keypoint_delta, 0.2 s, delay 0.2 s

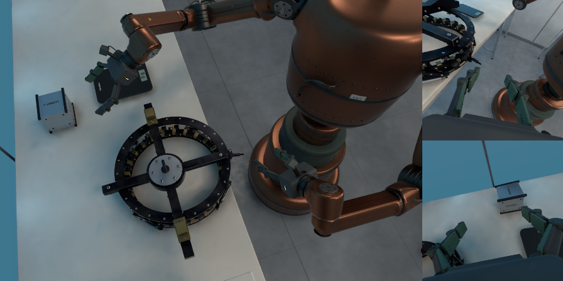R -403 880 666, -75 57 -32, -40 0 92, 137. L 185 953 466, -42 56 72, 87 0 50, 70. Camera 1035, 0 87 49, 100 0 0

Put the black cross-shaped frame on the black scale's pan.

R567473438538500485494500462 L557460475501499501500499502
